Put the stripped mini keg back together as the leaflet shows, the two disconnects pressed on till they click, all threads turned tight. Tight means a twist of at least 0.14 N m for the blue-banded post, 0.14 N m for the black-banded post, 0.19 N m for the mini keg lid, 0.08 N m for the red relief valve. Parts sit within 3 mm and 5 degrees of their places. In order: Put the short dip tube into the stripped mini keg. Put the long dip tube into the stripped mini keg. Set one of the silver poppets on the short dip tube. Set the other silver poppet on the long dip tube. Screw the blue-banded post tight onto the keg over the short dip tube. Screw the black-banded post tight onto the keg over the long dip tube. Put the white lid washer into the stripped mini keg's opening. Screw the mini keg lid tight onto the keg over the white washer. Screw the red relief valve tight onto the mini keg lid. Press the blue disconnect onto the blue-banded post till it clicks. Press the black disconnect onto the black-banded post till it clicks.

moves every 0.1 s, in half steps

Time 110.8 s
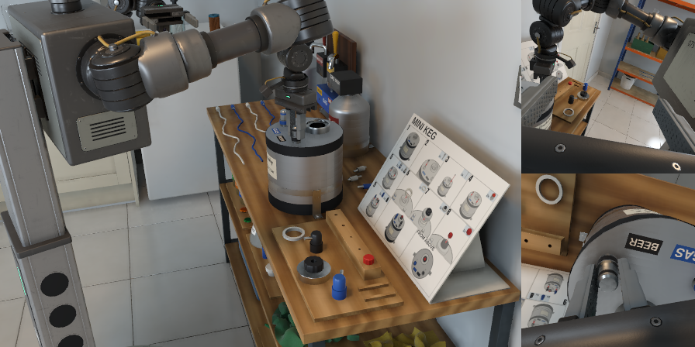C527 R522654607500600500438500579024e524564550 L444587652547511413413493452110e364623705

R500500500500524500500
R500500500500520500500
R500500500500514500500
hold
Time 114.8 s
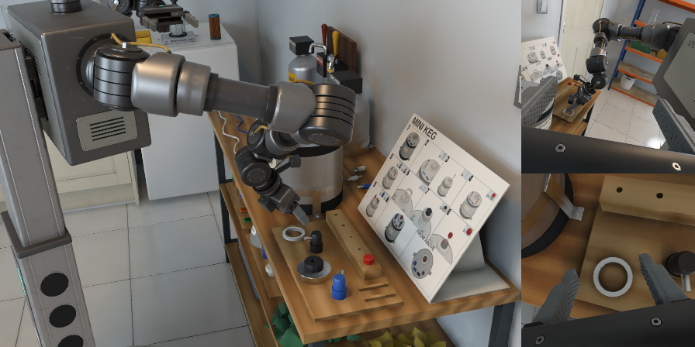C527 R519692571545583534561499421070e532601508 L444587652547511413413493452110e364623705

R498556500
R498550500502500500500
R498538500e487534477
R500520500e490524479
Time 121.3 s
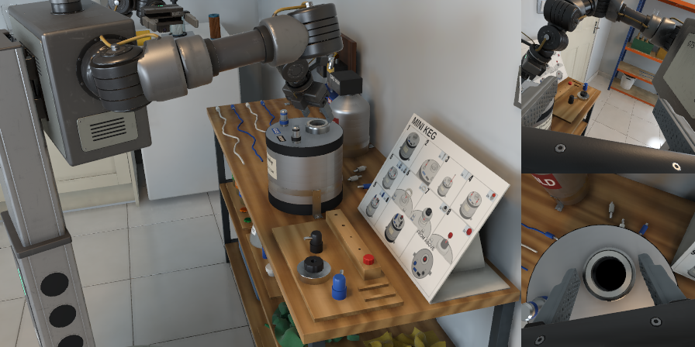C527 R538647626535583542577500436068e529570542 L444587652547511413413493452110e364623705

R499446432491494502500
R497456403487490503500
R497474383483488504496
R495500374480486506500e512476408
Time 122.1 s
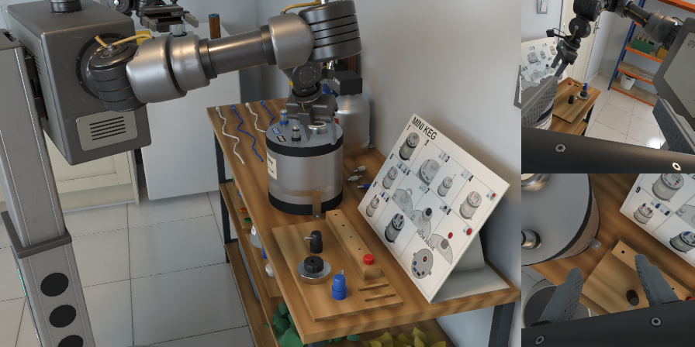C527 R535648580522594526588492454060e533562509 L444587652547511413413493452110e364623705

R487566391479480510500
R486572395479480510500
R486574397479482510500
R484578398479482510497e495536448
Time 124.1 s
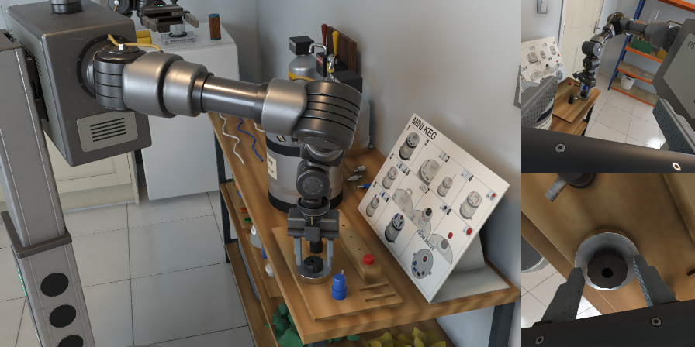C527 R526699527500600499599500484057e529590480 L444587652547511413413493452110e364624705

hold
hold
R500498502500500500460
R500500502500500500460
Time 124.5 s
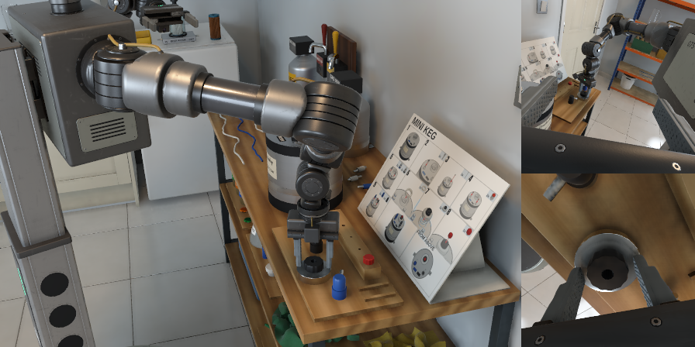C527 R526699527500600499599500484057e529591480 L444587652547511413413493452110e364624705

R500500500500500500460
R500500498500500500460
R500500500500500500490
R500500500500500500490
R500500500500500500490
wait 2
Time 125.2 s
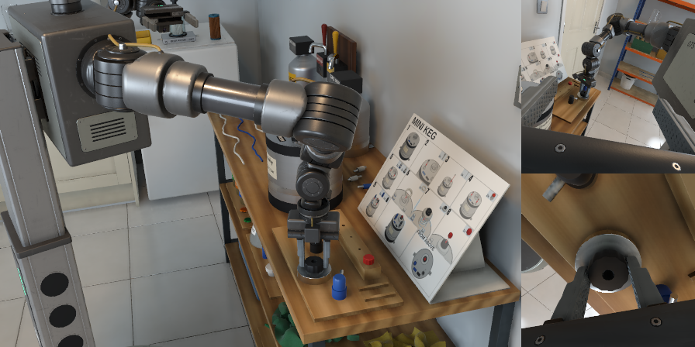C527 R526699527500600499599500484043e529591480 L444587652547511413413493452110e364624705

hold
hold
R500482502
R501462506500498500500e503470497
R505434526500492500500e508454510
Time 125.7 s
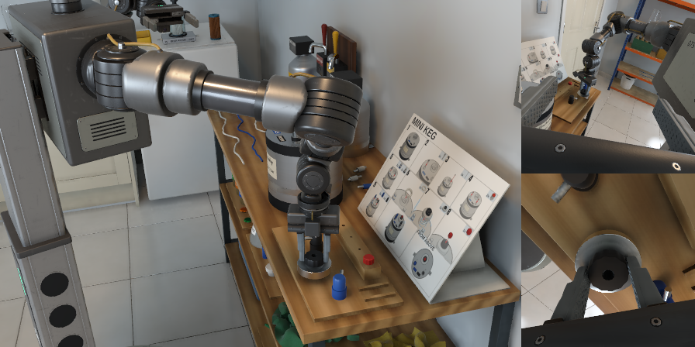C527 R527695528500600500599500484043e529588480 L445587652547511413413493452110e364623705

R506416546500486500500e512448527
R512404568500480500500e518442547
R515404581500476500500e516436565
R519406590500474500500
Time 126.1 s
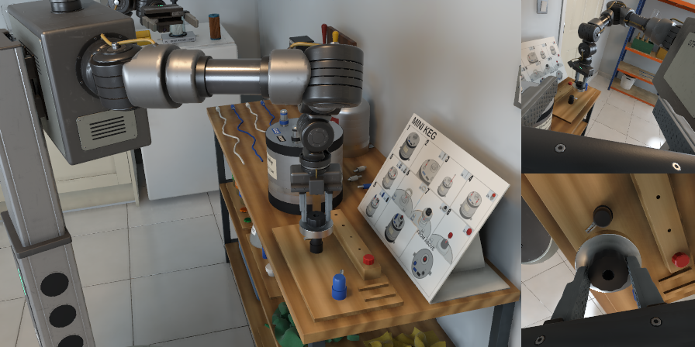C527 R529674543500600500600500500043e532576488 L444587652547511413413493452110e364623705

R520412595500472500500
R523418601500472500500
R523426601500472500500
R524428606500470500500
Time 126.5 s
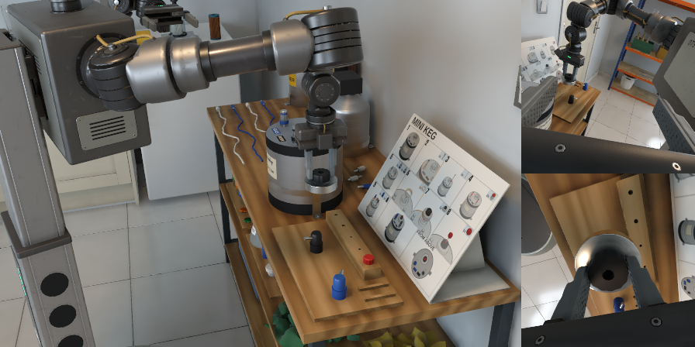C527 R534658564500600500598500521043e534565506 L444587652547511413413493452110e364623705

R525434608500470500500
R527440610500472500500
R528446615500472500500
R526454614500474498500
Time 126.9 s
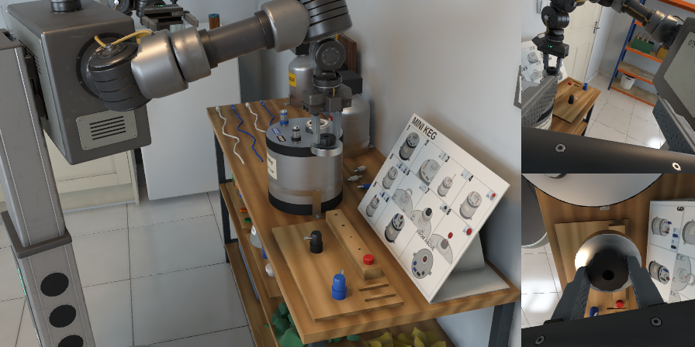C527 R540646587499600499591501541043e531557528 L444587652547511413413493452110e364623705

R527458619500476498500
R529468621500478498500
R529478621500480500500
R528492615500484500500
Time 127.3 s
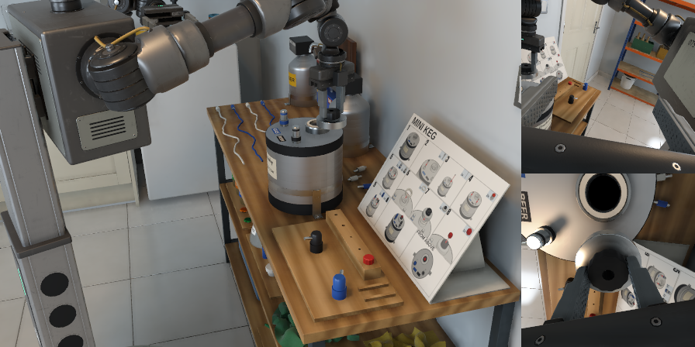C527 R545639612499600499584502554043e520556556 L444587652547511413413493452110e364623705

R526502604500490498500e408538639
R521506580503492497500e419546607
R515502552e441550571
R509502523500498498500e472532535
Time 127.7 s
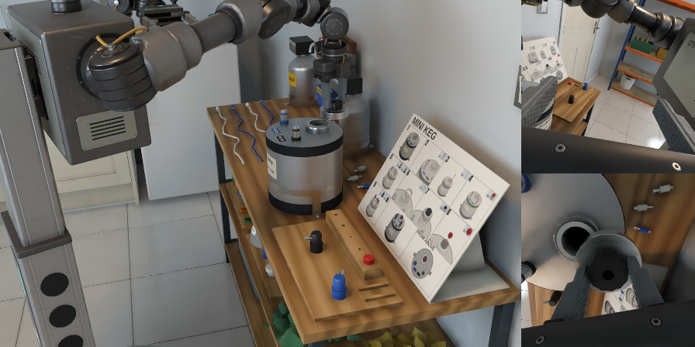C527 R549640628500600500581500559043e503565579 L444587652547511413413493452110e364623705

hold
hold
hold
hold
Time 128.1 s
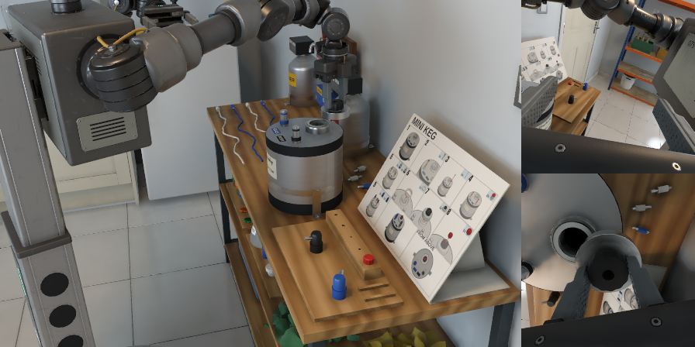C527 R549641628500600500581500559043e502566581 L444587652547511413413493452110e364623705

hold
hold
R498500498
hold
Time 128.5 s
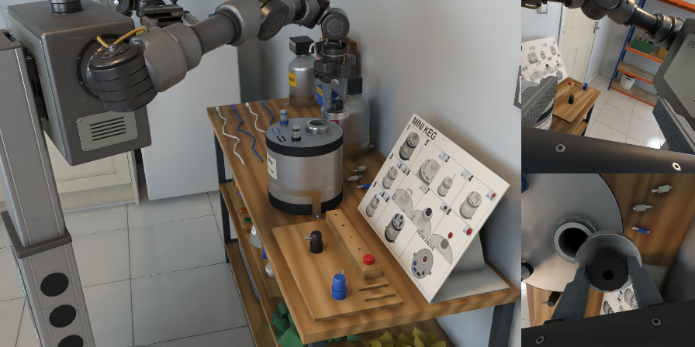C527 R549641628500600500581500559043e502566581 L444587652547511413413493452110e364623705

hold
hold
R486502497500488500500
R472506496500476500500
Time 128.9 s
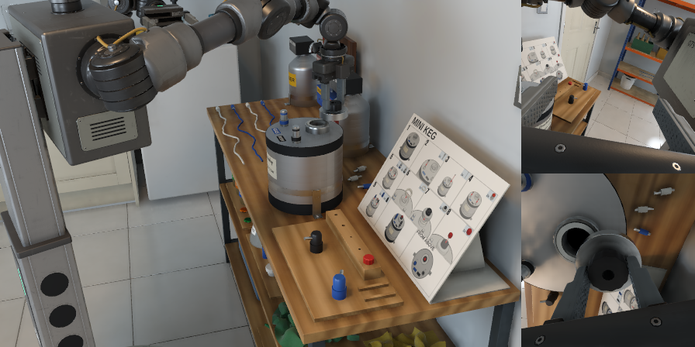C527 R547641628500600499577500563043e503565580 L444587652547511413413493452110e364623705

R458508495500466500500
R452510496502462502500
R458508497502466502500
R468512497500474502500
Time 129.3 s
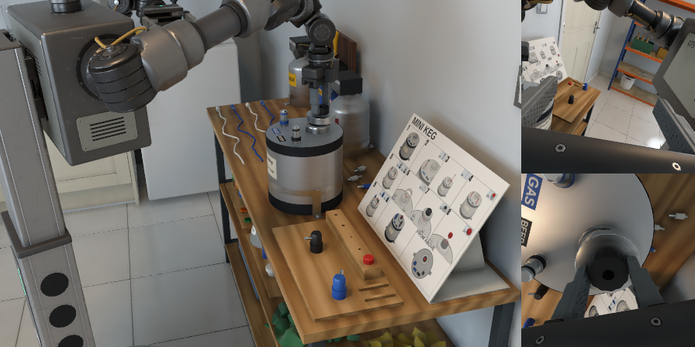C527 R539644627500600500560500580043e508559573 L444587652547511413413493452110e364623705

R482516498500486500500
R494518499
R500518498
R500516498
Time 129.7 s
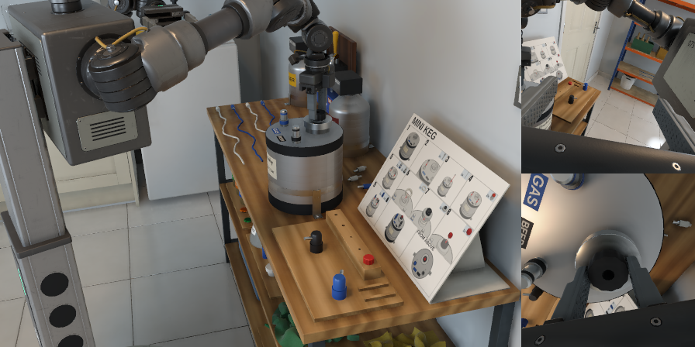C527 R537647627500600500556500583043e509560572 L444587652547511413413493452110e364623705

R498510500
hold
hold
R500506500500522500500
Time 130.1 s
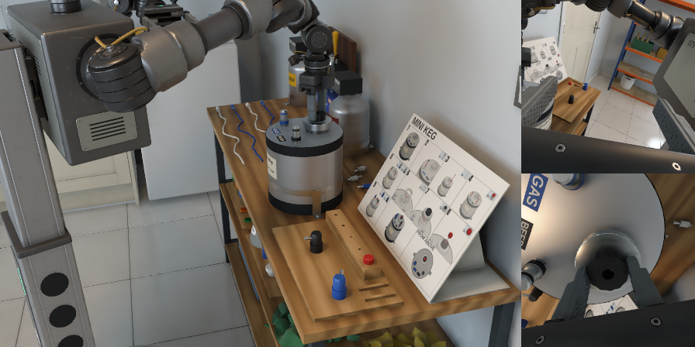C527 R537648627500600500556500583042e509560572 L444587652547511413413493452110e364623705

R500506500500548500500
R500506500500578500500
R500506500500602500500
R500506500500614500500
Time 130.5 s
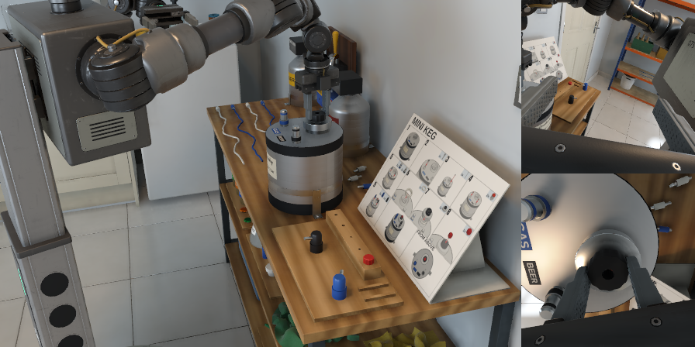C527 R537648627500600500594500535042e510563573 L444587652547511413413493452110e364623705

R500506500500614500500e502512500
R500504500500616500500
R500504500500616500500e502504498
R500504500500618500500e500500500
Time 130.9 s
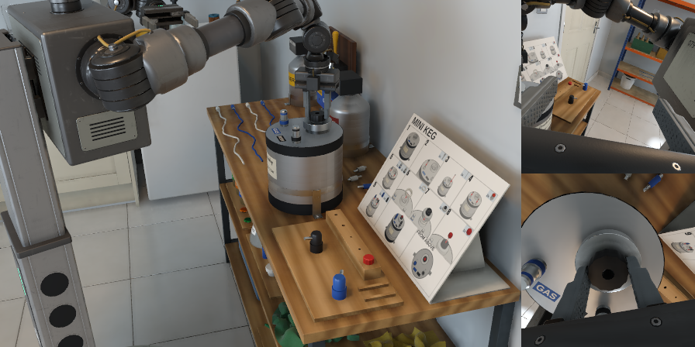C527 R537648627500600500589500455042e510565573 L444587652547511413413493452110e364623705

R500504500500616500500e500502500
R500504500500616502500e500502500
R500504500500616502500e500500500
R500504500500616500500e500504502
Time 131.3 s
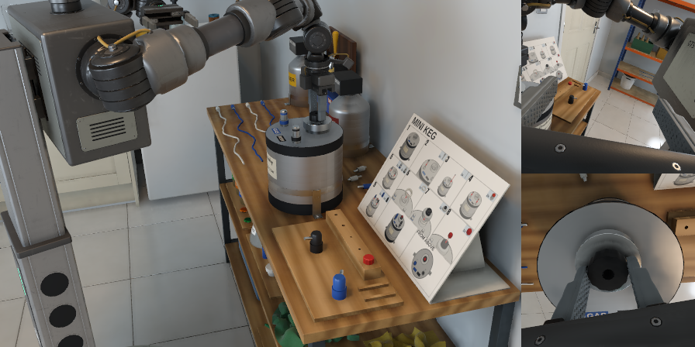C527 R537648627500600500527500404042e510565573 L444587652547511413413493452110e364623705

R500504500500616500500e500500500
R500504500500616500500
R500504500500614500500e500506502
R500502500500614502500e500498500
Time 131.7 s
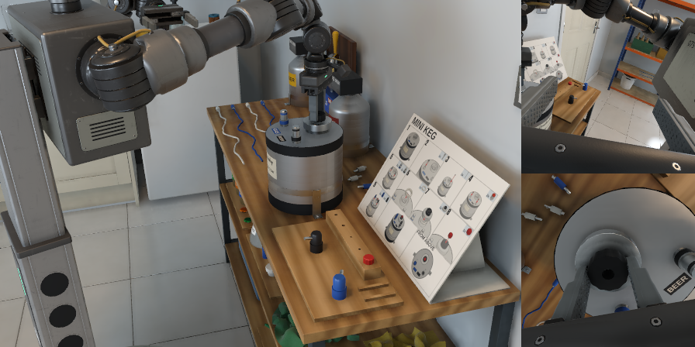C527 R537648627500600500447500415042e510566573 L444587652547511413413493452110e364623705

R500502500500616500500e500498500
R500502500500614500500e500500500
R500502500500614500500e500500500
R500502500500614500500e497502503
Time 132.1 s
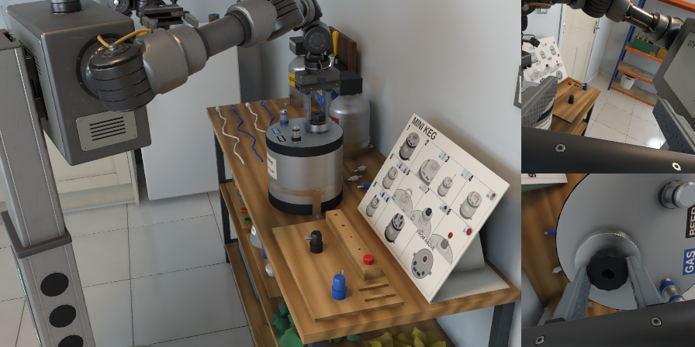C527 R537648627500600500402500481042e510565572 L444587652547511413413493452110e364623705

R500502500500614500500e500500500
R500502500500614500500e497502503
R500502500500614502500e497502503
R500500500500612502500e497502503
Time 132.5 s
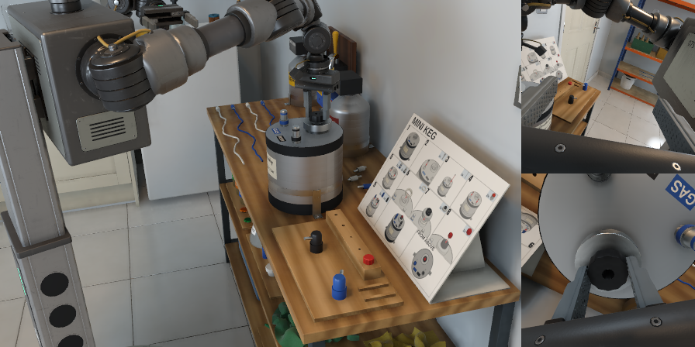C527 R537648627500600500420500560042e510565572 L444587652547511413413493452110e364623705

R500500500500612502500
R500500500500596502500
R500500500500574502500
R500500500500542500500
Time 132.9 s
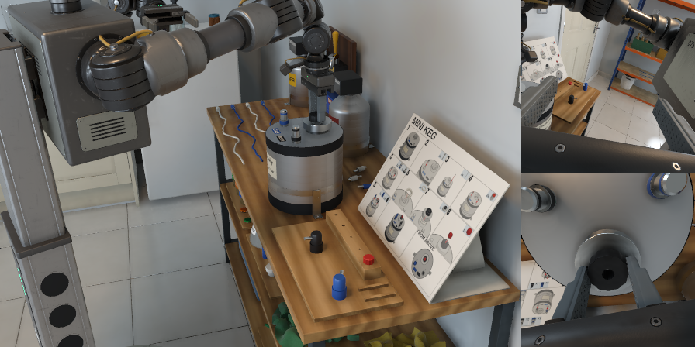C527 R537648627500600500469500595042e510568573 L444587652547511413413493452110e364623705

R500500500500516500500
hold
hold
R500500500500500500512
hold
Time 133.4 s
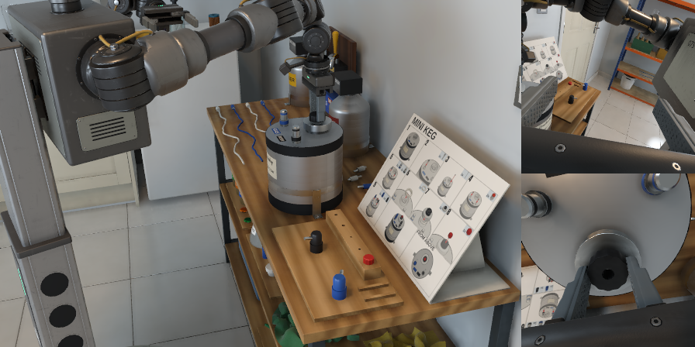C527 R537648627500600500473500596042e510569573 L444587652547511413413493452110e364623705

hold
hold
R500500500500474500500e501482496
R500500500500426500500
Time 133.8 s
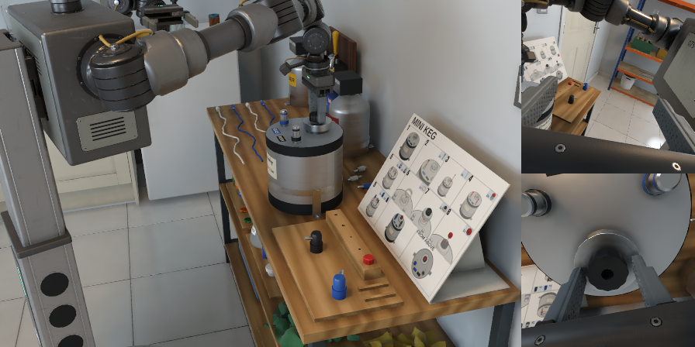C527 R537648627500600500467500594054e510568573 L444587652547511413413493452110e364623705

R500498498500392500500
R498500500500382500500
R500500498500378500500
R500500500500378500500
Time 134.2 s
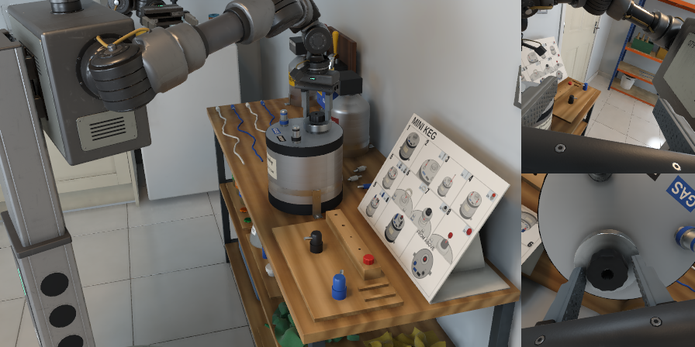C527 R537648627500600500408500539054e510562572 L444587652547511413413493452110e364623705

R500498500500380500500e498488498
R500498500500378500500e500498498
R500500500500378500500
R500500500500380500500e500500500
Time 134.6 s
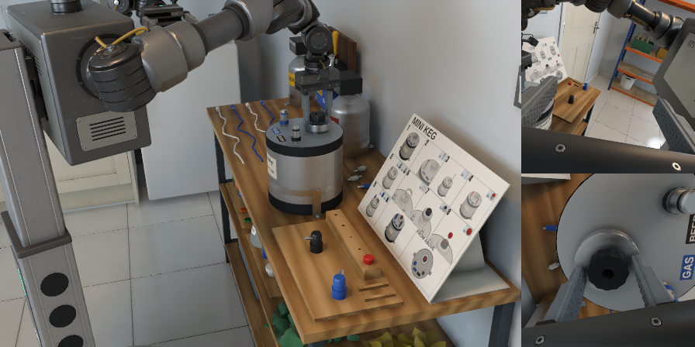C527 R537648627500600500411500454054e509560572 L444587652547511413413493452110e364623705

R500500500500378500500e503502497
R500500498500378500500e502504498
R500498498500378500500e500500500
R500500500500380500500e500500500
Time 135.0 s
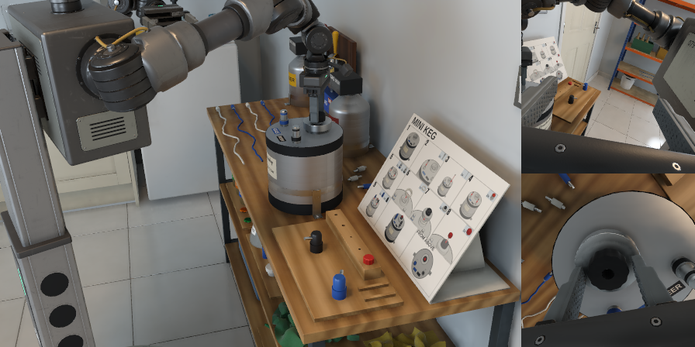C527 R537648627500600500479500402054e509561572 L444587652547511413413493452110e364623705

R500500500500378500500e500498498
R500500500500378500500e500498498
R500498500500378500500e500498498
R500498500500380500500e500500500
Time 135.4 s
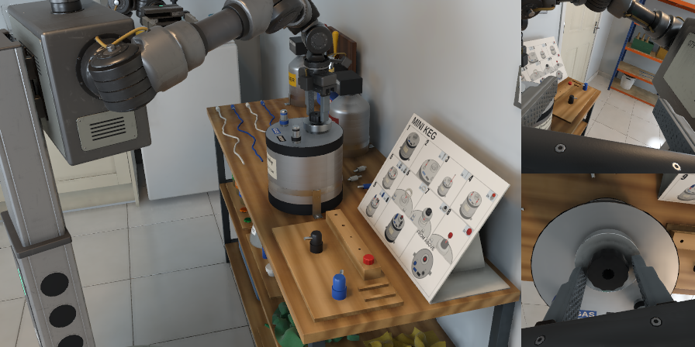C527 R537648627500600500553500415054e509560572 L444587652547511413413493452110e364623705

R500500500500392500500
R500500500500414500500e500498498
R500500500500446500460
R500500500500476502460
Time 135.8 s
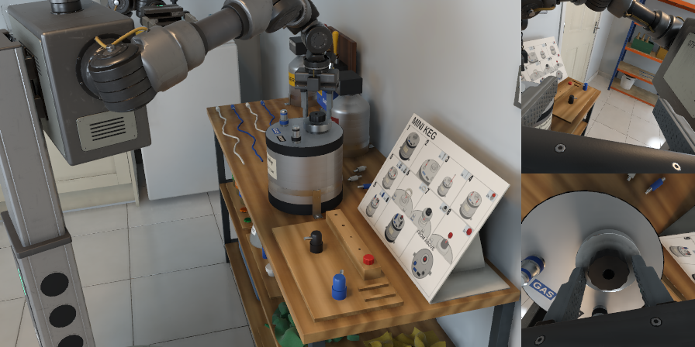C527 R537648627500600500596500473054e509560572 L444587652547511413413493452110e364623705

R500500498500494500460
R500500500500500500460
R500500498500500500490
R500500500500500500490
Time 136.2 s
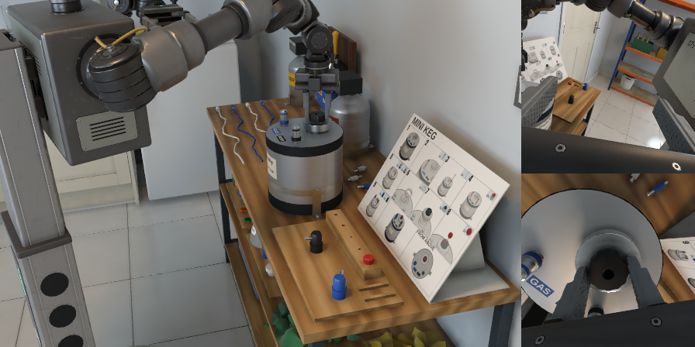C527 R537648627500600500597500476043e509560573 L444587652547511413413493452110e364623705

R500500500500526500490
R500500500500572500500
R500500500500608500500
R500500500500620500500
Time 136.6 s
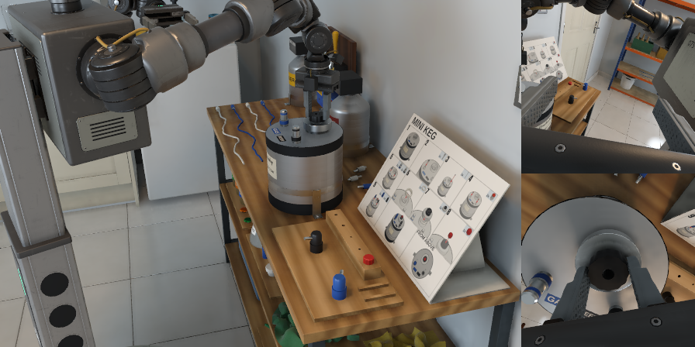C527 R537648627500600500584500446043e509563573 L444587652547511413413493452110e364623705

R500500500500622500500e504516499
R500500500500620500500
R500500500500622500500e502504498
R500500500500622500500e500494498
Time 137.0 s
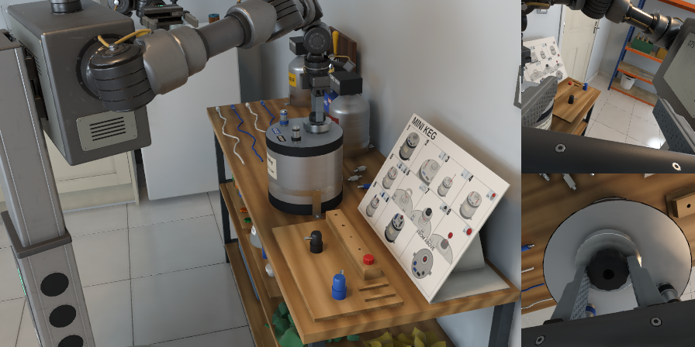C527 R537648627500600500512500401043e510566573 L444587652547511413413493452110e364623705

R500500500500620500500e500494498
R500500500500620500500e500500500
R500500500500620500500e500500500
R500500500500620500500e497502503
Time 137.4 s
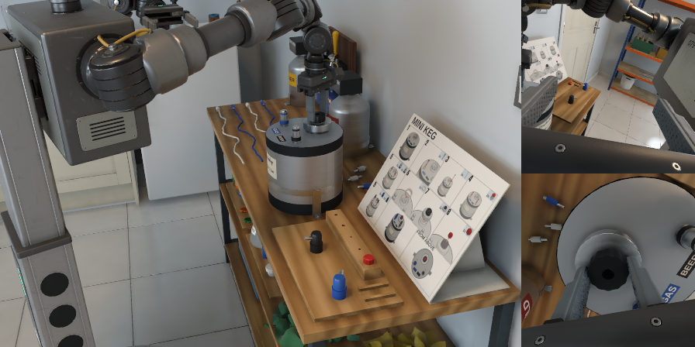C527 R537648627500600500424500435043e510565572 L444587652547511413413493452110e364623705

R500500500500620500500e500500500
R500500500500622500500e497500503
R500500500500620502500e497502503
R500500500500622502500e497502503
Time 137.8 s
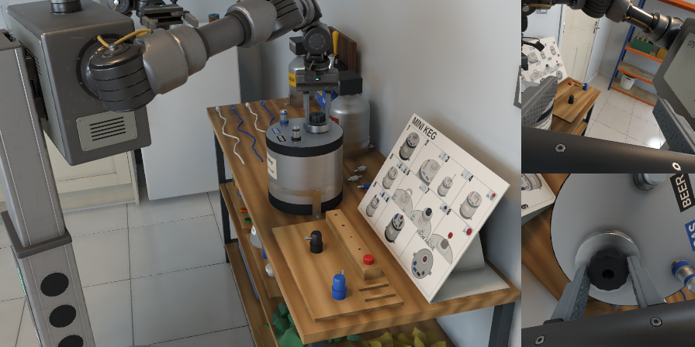C527 R537648627500600500400500506043e510565573 L444587652547511413413493452110e364623705

R500500500500620500500e500500500
R500500500500620500500e500500500
R500500500500610500500
R500500500500590500500
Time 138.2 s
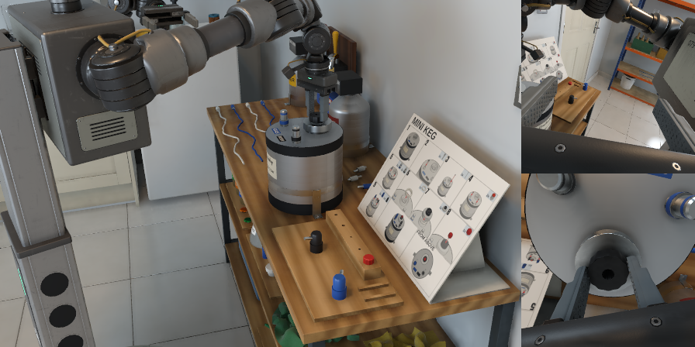C527 R537649627500600500447500585043e510566573 L444587652547511413413493452110e364623705

R500500500500560500500
R500500500500528500500
R500500500500508500500
hold
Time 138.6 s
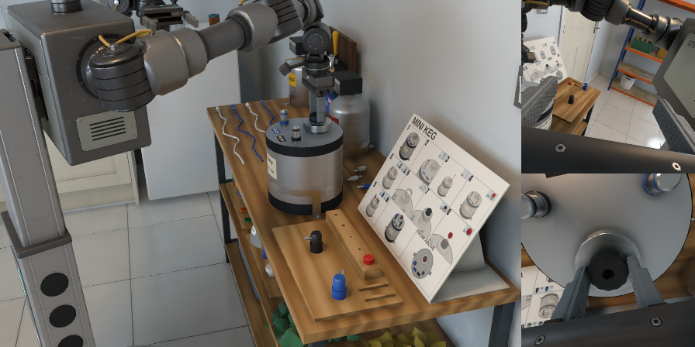C527 R537649627500600500472500596043e510568573 L444587652547511413413493452110e364623705

hold
R500500500500500500511
hold
hold
hold
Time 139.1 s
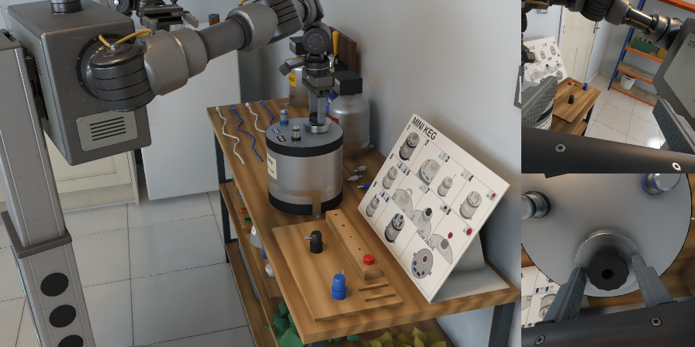C527 R537649627500600500473500596054e510568573 L444587652547511413413493452110e364623705

R500500500500474500500
R500500500500428500500
R500498500500394500500e499472496
R500500498500384500500
